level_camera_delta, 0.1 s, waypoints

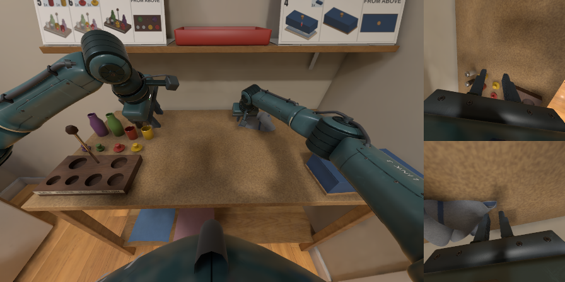R 151 398 625, 1 85 53, -100 0 1, 20. L -166 232 371, 3 86 51, -4 51 -86, 35. Base. Head 0 41. Camera 476, 0 66 75, 100 0 0

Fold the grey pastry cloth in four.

R499497505500500500495 L500500500500500500500 B500501500 E501500
